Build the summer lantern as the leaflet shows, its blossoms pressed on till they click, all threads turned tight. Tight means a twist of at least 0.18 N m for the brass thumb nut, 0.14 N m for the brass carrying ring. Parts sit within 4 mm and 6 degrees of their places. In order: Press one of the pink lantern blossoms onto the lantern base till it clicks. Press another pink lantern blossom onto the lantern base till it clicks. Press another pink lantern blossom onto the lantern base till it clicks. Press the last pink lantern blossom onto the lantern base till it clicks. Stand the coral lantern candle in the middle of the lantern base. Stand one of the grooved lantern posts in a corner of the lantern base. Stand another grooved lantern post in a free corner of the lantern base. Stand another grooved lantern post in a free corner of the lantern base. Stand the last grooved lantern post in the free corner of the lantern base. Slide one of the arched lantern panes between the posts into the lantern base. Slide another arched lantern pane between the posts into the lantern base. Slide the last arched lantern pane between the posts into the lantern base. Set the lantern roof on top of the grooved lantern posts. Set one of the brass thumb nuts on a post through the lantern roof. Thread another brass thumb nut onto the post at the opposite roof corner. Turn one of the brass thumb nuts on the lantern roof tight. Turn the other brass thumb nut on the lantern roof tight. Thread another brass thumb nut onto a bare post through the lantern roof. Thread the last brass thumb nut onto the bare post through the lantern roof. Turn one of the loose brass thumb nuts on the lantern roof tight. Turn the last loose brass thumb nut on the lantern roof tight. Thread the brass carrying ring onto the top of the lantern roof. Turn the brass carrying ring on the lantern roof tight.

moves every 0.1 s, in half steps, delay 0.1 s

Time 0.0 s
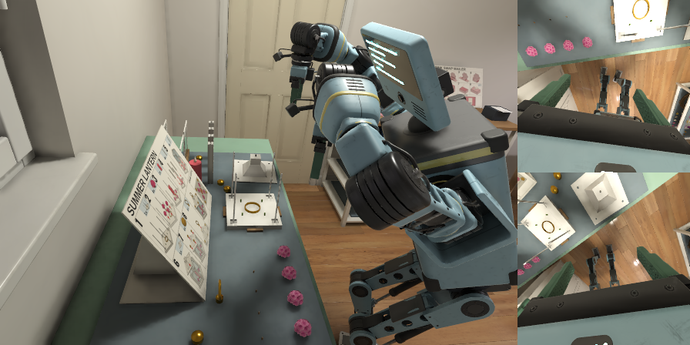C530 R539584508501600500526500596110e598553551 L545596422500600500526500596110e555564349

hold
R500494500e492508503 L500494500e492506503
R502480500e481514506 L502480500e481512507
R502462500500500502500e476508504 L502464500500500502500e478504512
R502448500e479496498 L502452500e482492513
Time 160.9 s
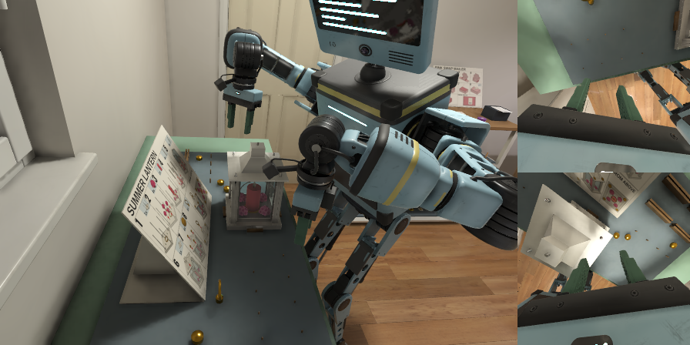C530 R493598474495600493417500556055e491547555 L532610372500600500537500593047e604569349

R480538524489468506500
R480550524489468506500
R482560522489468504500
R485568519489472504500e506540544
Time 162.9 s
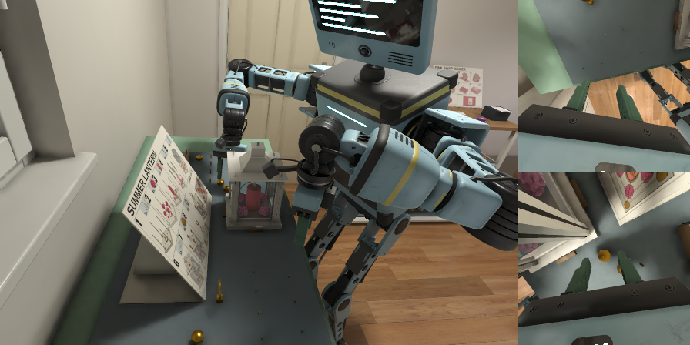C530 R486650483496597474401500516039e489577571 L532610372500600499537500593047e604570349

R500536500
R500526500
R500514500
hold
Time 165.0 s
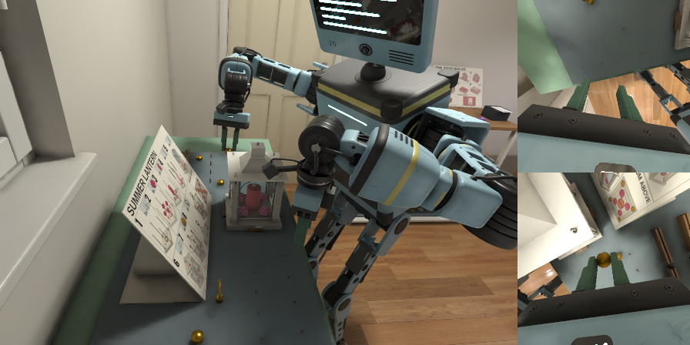C530 R486618482495597474401500516024e491565573 L532610372500600499537501593047e604569349

R509426439500508498500e488458435
R513444414500512500500e485456415
R517466401500514500500e486464401
R518478397500514500500e491470396
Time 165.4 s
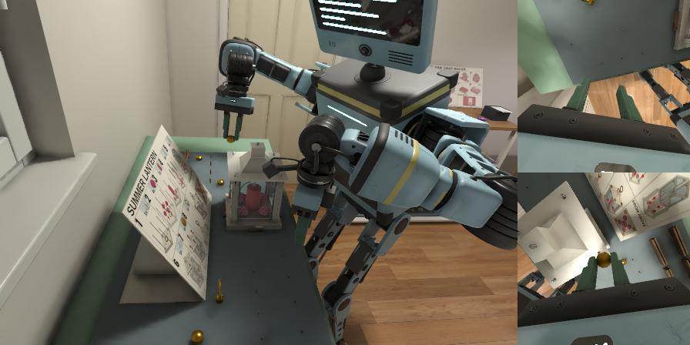C530 R489602464494597476403500524024e488553555 L532610372500600499537500593047e604569349

R518482397498514500500e499474394
R518486397498514500500e506478397
R517498403498514500500e510486401
R516510418498512502500
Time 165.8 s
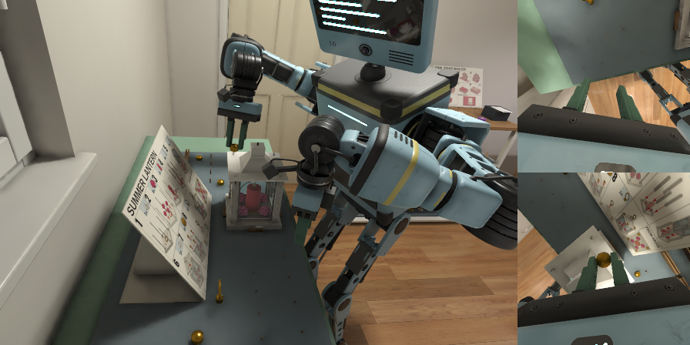C530 R492599444492597476406500533024e489549537 L532610372500600499537500593047e604569349

R510526452
R501534484500502500500
R498526500
hold
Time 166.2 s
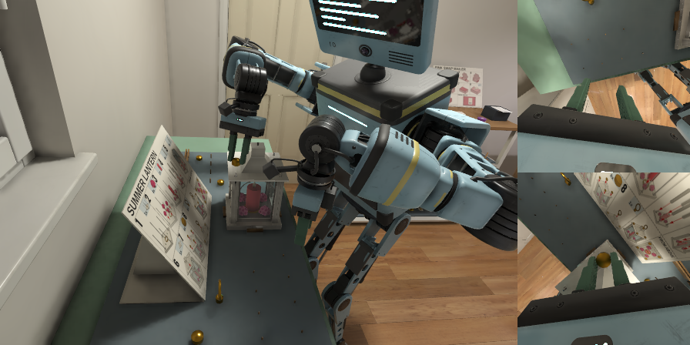C530 R494605436490597477407500538024e490550525 L532610372500600499537500593047e604570349

hold
hold
R500512502
R501524504
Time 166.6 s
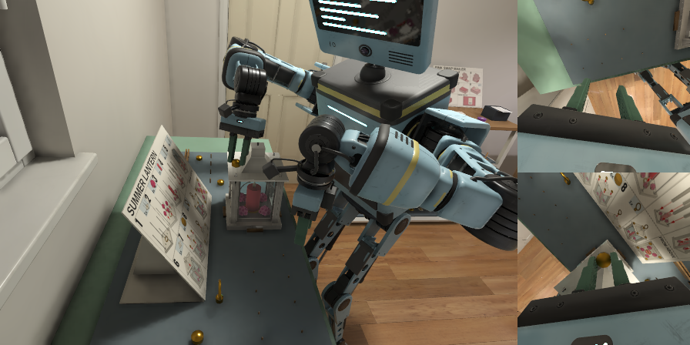C530 R494606436490597476407500537024e490550525 L532610372500600500537500593047e604570349

R500526502
R500522500
R500518500
R500514500
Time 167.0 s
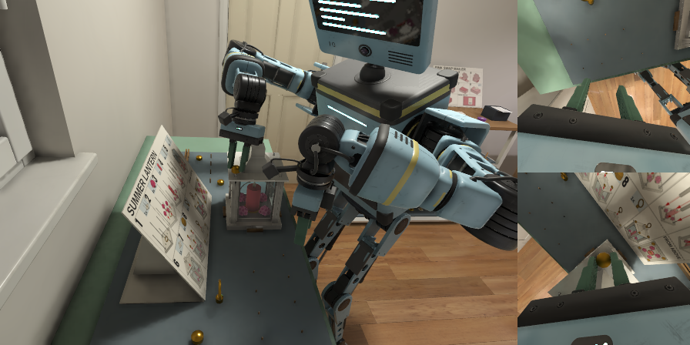C530 R494611436490597476407500537024e489553525 L532610372500600500537500593047e604570349

R500508500
hold
hold
R500500500500500500510
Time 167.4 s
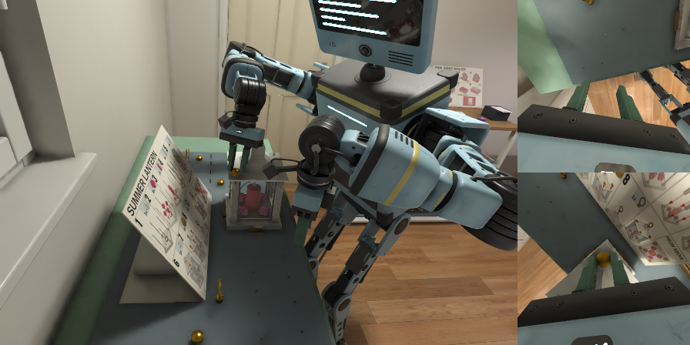C530 R494613436490597476407500537024e488554525 L532610372500600500537500593047e604570349

R500500500500500500509
hold
hold
R500496500
R500478500
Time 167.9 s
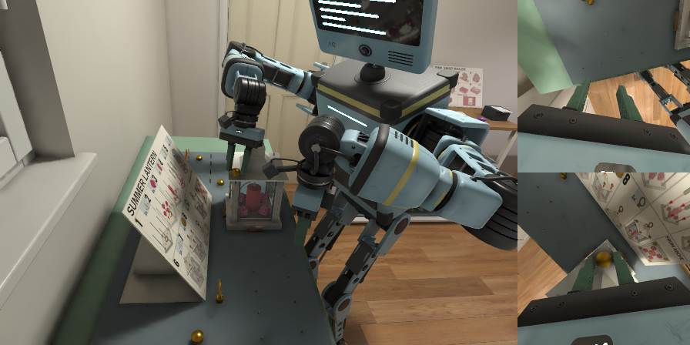C530 R494613436490597476407500537033e488554525 L532610372500600499537500593047e604570349

R499458504
R490444524502504500500e507468525
R480442548502508498500
R471474574504512497500
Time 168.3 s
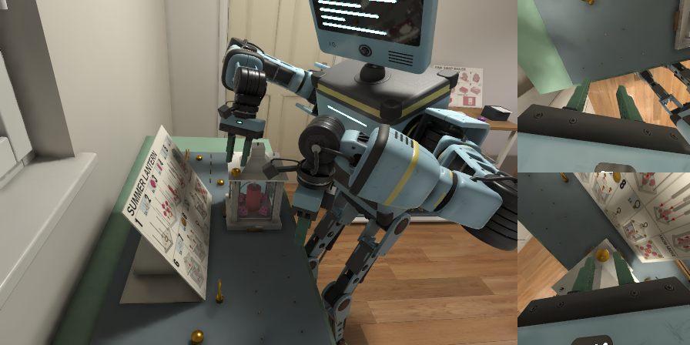C530 R493605438490597477408500539033e489550527 L532610372500600500537500593047e604570349

R461512590508514497500
R457528597508514497500
R459530597508516497500e497516584
R459530597508516497500e502516581
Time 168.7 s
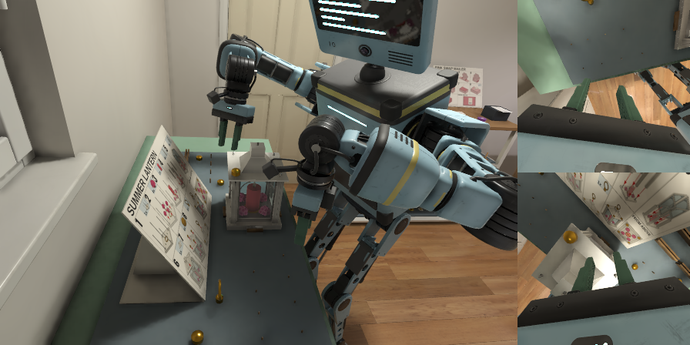C530 R485604456490598482412500547033e488551544 L532610372500600500537500593047e604570349

R459528597506516497500e506520580
R459532597507516495500e508522580
R461530597507514495500
R461530597505514495500
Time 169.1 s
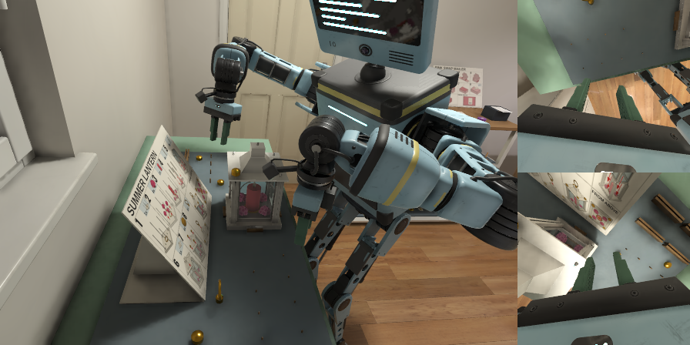C530 R476610478491599487419500558033e489555562 L532610372500600500537500593047e604570349

R459530597506516497500
R459530597507516495500
R459530597507516495500e525518559
R461530597505516495500
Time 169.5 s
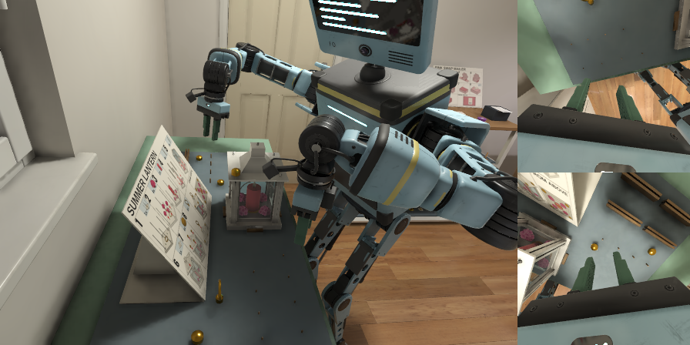C530 R467617500494600492426501567033e493562577 L532610372500600500537500593047e604570349

R460528595505516495500
R462534594505514495500
R463540588506514497500
R467554577506512497500
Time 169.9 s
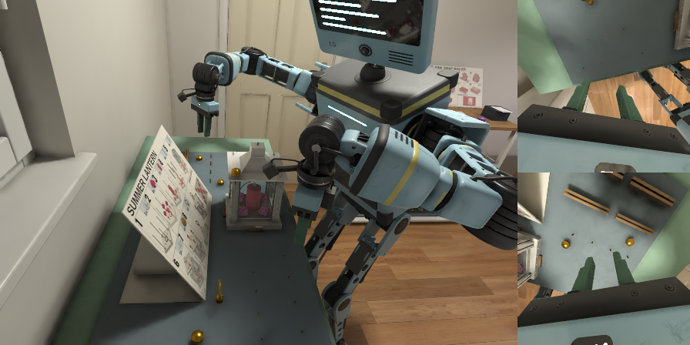C530 R459624521497600497434501575033e499567589 L532610372500600500537500593047e604570349

R473564562504510497500
R482574544502508498500
R487576529e500514502
R494564513502502500500
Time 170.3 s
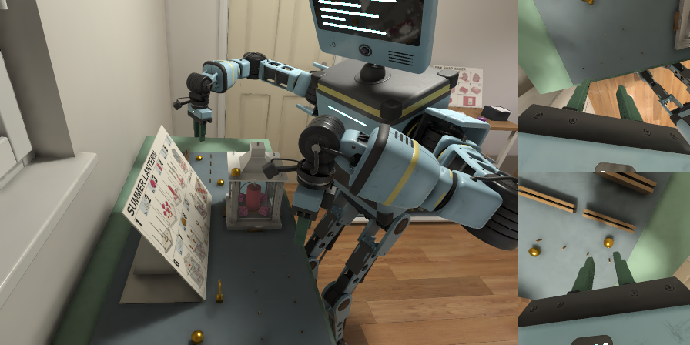C530 R453638535500600499440500580033e502573594 L532610372500600500537500593047e604570349

R497546505
R500528500
hold
hold
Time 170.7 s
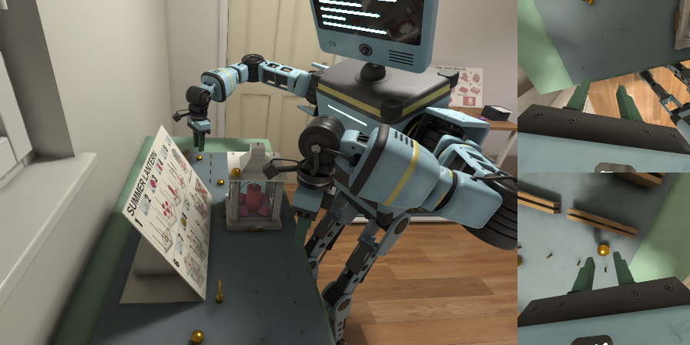C530 R452649537500600500441500581033e501575593 L532610372500600500537500593047e604569349

hold
R500510500500500500505
R500524500
R500538500
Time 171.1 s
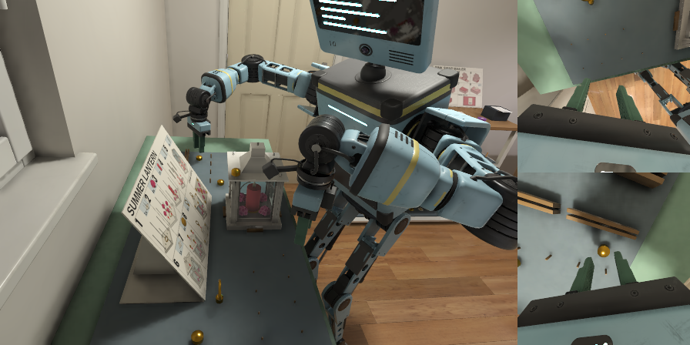C530 R452650537500600500441500581038e501575593 L532610372500600499537500593047e604569349

R500544500
R500538502
R500526500
R500512498
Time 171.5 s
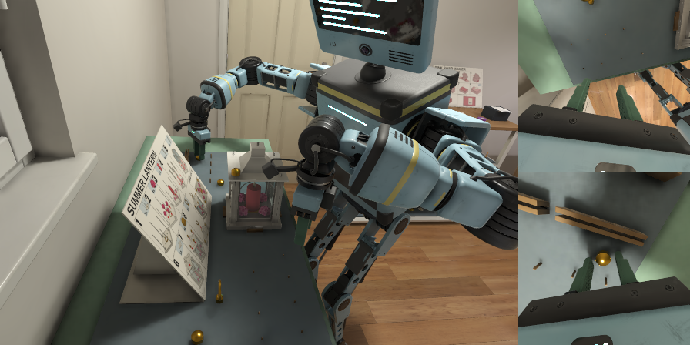C530 R452659537500600500441500581038e500577592 L532610372500600499537500593047e604569349

R502504500
hold
R500500500
R500500500500500500474
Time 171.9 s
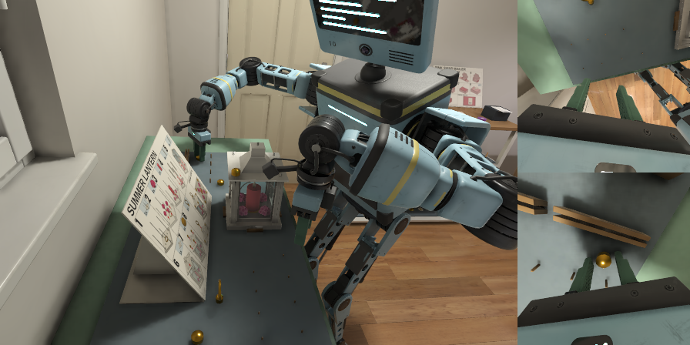C530 R452660537500600500441500581038e500578591 L532610372500600499537500593047e604569349

hold
hold
hold
R500498500
R500486500
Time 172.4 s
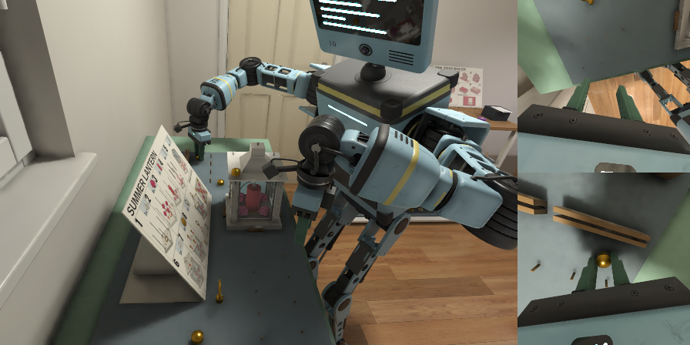C530 R452660537500600500441500581024e500578591 L532610372500600499537500593047e604569349

R500472500
R500460500
R500454500
R500464500
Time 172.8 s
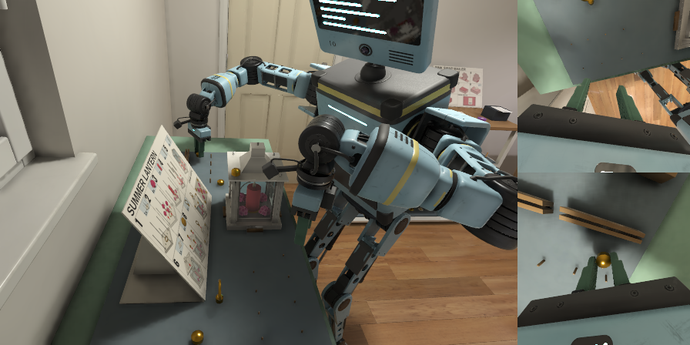C530 R452654537500600500441500581024e501577592 L532610372500600499537500593047e604569349

R500482500
R500492500
hold
hold
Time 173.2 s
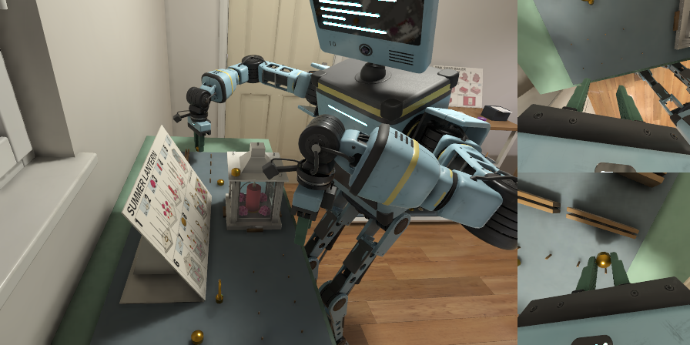C530 R452649537500600500441500581024e502576593 L532610372500600500537500593047e604569349

hold
B501501495
B504504481
B507507463
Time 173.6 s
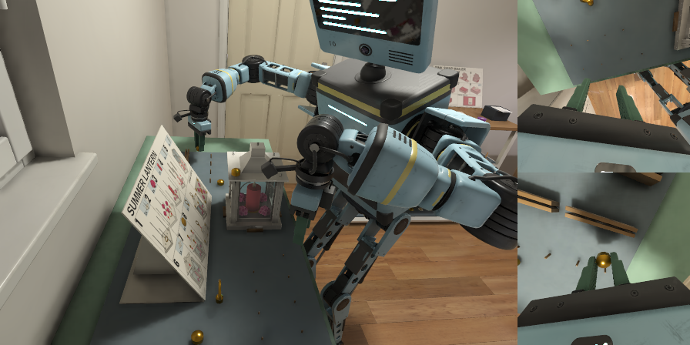C530 R453649538500600500442500581024e502576594 L531610373500600499538501593047e604569349

B510510450
B511510447
B510509454
B506506469
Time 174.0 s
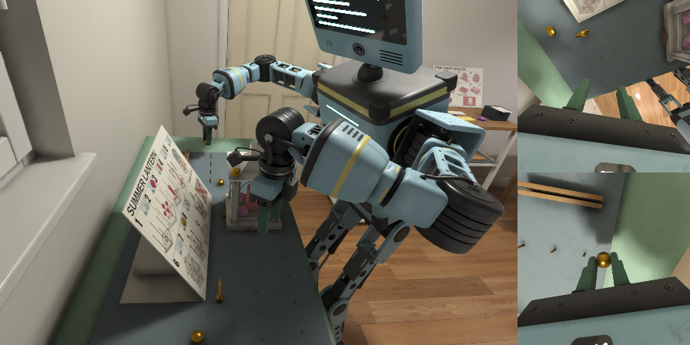C530 R459649554500600500455500589024e515576602 L512610379500600500551500586047e583569346

hold
hold
hold
hold
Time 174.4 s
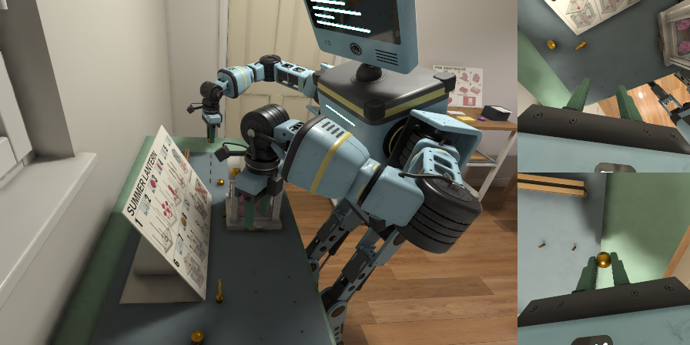C530 R462649558500600500458500591024e521576604 L508610381500600499554500584047e574569345

hold
R510492486500502500500 L497498507500494500486
R523480469500504500500 L497496515500486500500
R535468449500506500500 L494494525500476500500
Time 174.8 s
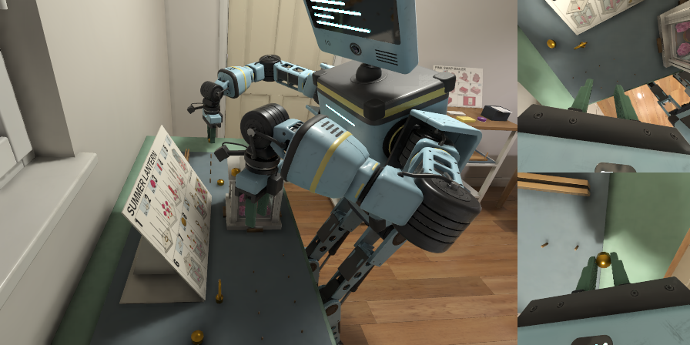C530 R464647555500600500459500591024e521575604 L508609383500600499550500587033e573569346

R547462435500506500500 L494494532500470500500
R552456426500506500500 L490492536500466500500
R554454425500508498500 L490492536500464500500
R556454425500508498500e477476476 L490492536500464500500
